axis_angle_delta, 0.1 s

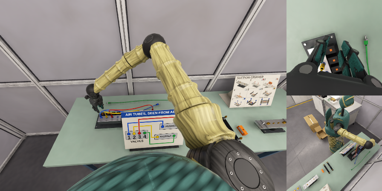R 783 6 110, 15 9 -98, 53 -85 0, 36. Base. Head -30 46. Camera 120 -41 834, 60 -35 -72, -50 -87 0

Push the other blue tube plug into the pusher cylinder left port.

position: 1.2 -2.9 0.2; rotation: 0.39 -0.73 -0.57 9.7
base: 0.0 0.0 0.0
